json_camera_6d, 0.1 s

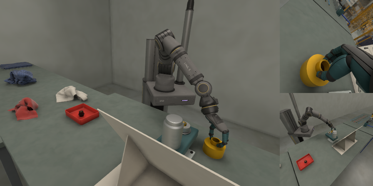R 310 195 600, -3 92 39, 38 37 -85, 28, tips 13 18 104, 17 59 105, 3 58 105. Base. Camera 1308, 3 -92 -38
{"arm": {"position": [0.310, 0.195, 0.600], "rotation": [0.925, -0.119, 0.361, 0.379, 0.368, -0.849], "gripper": 0.028, "thumb": [0.013, 0.018, 0.104], "index": [0.017, 0.059, 0.105], "middle": [0.003, 0.058, 0.105]}, "base": [0.000, 0.000, 0.000]}

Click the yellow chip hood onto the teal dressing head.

{"arm": {"position": [0.309, 0.165, 0.588], "rotation": [0.925, -0.118, 0.361, 0.379, 0.368, -0.849], "gripper": 0.013, "thumb": [0.016, 0.045, 0.095], "index": [0.017, 0.040, 0.099], "middle": [0.003, 0.048, 0.102]}, "base": [0.000, 0.000, 0.000]}
